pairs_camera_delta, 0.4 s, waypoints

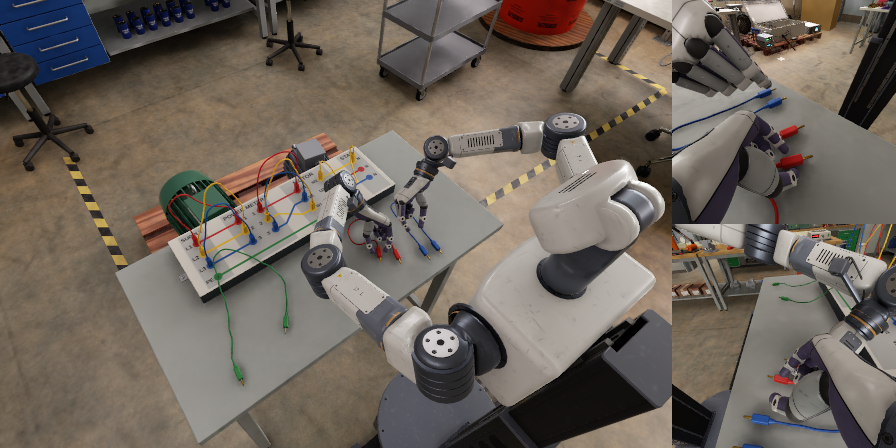R 222 4 1171, 19 95 26, -95 24 -20, 13, tips 15 27 124, 15 67 125, 7 44 74, -10 40 66, -21 39 59. L 128 73 1222, 6 95 30, -99 9 -9, 13, tips 16 -27 124, 15 -67 125, 6 -43 74, -10 -40 66, -21 -39 59. Base. Camera 1043, 2 -59 -81

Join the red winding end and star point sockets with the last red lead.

R: position x=+0 y=+0 z=+0 grip=-1 thumb thumb_x=+0 thumb_y=+0 thumb_z=+0 index index_x=+0 index_y=+0 index_z=+0 middle middle_x=+0 middle_y=+0 middle_z=+0 ring ring_x=+0 ring_y=+0 ring_z=+0 little little_x=+0 little_y=+0 little_z=-1 | L: position x=+0 y=+1 z=+0 rotation rx=+0.0 ry=+0.0 rz=+0.0 grip=-9 thumb thumb_x=-1 thumb_y=-6 thumb_z=+0 index index_x=+0 index_y=+5 index_z=+0 middle middle_x=+0 middle_y=+0 middle_z=+0 ring ring_x=+0 ring_y=+0 ring_z=+0 little little_x=+0 little_y=+0 little_z=-1 | base forward=+0 left=+0 turn_left=+0.0
